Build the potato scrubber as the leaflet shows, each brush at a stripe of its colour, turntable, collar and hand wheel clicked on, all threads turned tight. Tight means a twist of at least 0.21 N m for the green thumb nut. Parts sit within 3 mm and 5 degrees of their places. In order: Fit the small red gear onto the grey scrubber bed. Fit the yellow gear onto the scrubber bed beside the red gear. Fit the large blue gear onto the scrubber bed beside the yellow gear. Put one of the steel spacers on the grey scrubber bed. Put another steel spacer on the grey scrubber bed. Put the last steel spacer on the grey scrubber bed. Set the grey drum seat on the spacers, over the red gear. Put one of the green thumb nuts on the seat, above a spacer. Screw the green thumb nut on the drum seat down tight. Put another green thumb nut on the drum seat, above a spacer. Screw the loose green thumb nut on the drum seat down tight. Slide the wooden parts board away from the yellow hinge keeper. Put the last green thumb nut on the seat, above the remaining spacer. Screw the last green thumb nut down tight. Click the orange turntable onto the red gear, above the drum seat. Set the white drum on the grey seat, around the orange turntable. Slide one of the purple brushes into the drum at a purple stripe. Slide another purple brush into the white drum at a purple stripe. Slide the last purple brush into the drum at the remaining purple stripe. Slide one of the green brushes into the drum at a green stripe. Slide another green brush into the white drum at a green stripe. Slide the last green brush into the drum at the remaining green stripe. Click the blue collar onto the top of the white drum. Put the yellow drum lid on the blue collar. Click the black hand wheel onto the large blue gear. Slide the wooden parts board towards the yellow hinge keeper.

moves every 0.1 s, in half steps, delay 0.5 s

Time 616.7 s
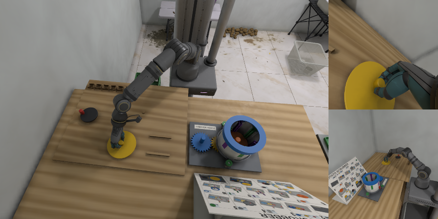C560 R449691314501600500456500410016t512524604i518554606m503551605e513620388

R572408499500486500500t502515496
R604410499500480500500t502516495i500488496m500496498
R628416497500476500500t502517495i500487496e572436543
R638424497500474500500
R644432497500474500500
R646436497500474500500
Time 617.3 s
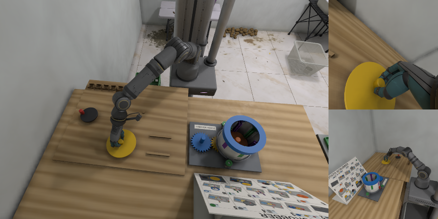C560 R451683314500600500457500410016t513524605i517554606m503551605e516615390

R646438497500472500500
R646440497500472498500
R646442497500472498500
R648444497502472498500
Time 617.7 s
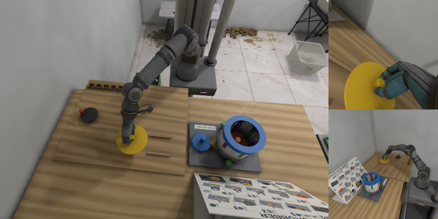C560 R469671314500600500468500405015t513524605i518554606m503550605e527606398

R648444495502472500500
R650446495500472500500
R650448495500472500500
R650450497500472498500
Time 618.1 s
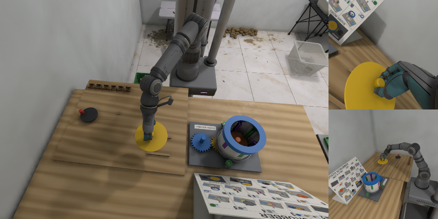C560 R489662313500600499481499402015t513524605i518554606m503550605e533601404

R650450497500472498500
R650452497500472500500
R652454497500472500500
R652458497500470500500
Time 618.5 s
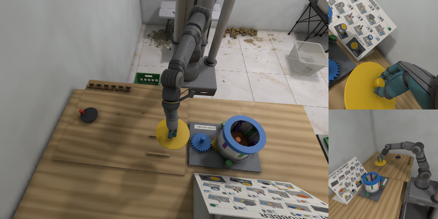C560 R514653312500600500497500400015t513524605i518554606m503550605e539597413

R652462495500470500500t503517495i499486495m501497499
R654468495500470498500
R654478495500472498500
R646498497500472498500
